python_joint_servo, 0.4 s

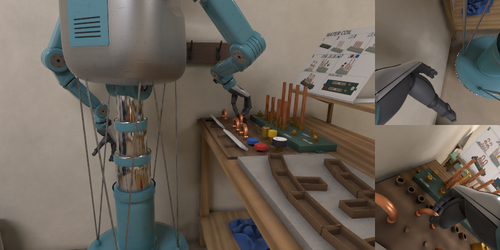R joints 30 33 -62 88 4 -85 106, 441 -273 828, 1 -1 -100, 61 -79 1, 11, tips 15 33 124, 21 59 125, 4 59 125. L joints -26 15 -15 74 5 -37 17, 71 255 622, -52 0 -85, -85 0 52, 96, tips 15 12 123, 21 -106 124, 4 -106 125. Torso joints 438. Base. Camera -720 -690 1078, 83 50 -25, 52 -85 0
right.servo_j([0.529, 0.576, -1.084, 1.537, 0.068, -1.488, 1.855])
right.gripper.move(0.011)
right.move_thumb(0.015, 0.033, 0.124)
right.move_index(0.021, 0.059, 0.125)
right.move_middle(0.004, 0.059, 0.125)
left.servo_j([-0.455, 0.255, -0.264, 1.292, 0.087, -0.651, 0.292])
left.gripper.move(0.096)
left.move_thumb(0.015, 0.012, 0.123)
left.move_index(0.021, -0.106, 0.124)
left.move_middle(0.004, -0.106, 0.125)
torso.move(0.438)
base.move(0.000, 0.000, 0.000)

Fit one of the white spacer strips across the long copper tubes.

right.servo_j([0.529, 0.575, -1.084, 1.535, 0.068, -1.487, 1.854])
right.gripper.move(0.020)
right.move_thumb(0.015, 0.027, 0.124)
right.move_index(0.021, 0.065, 0.126)
right.move_middle(0.004, 0.065, 0.125)
